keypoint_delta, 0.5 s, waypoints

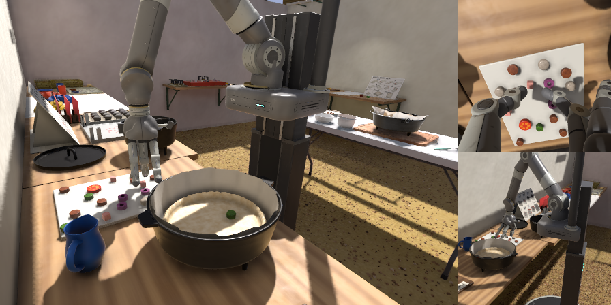R -261 355 768, 2 100 -1, 36 -2 -93, 28, tips 0 -26 175, 30 123 159, 0 24 178, -30 120 161. Base. Camera 439, 2 35 94, 100 -5 0

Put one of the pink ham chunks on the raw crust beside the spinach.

R491518507499499495498500504t500500500i500502498m500499500r500502498
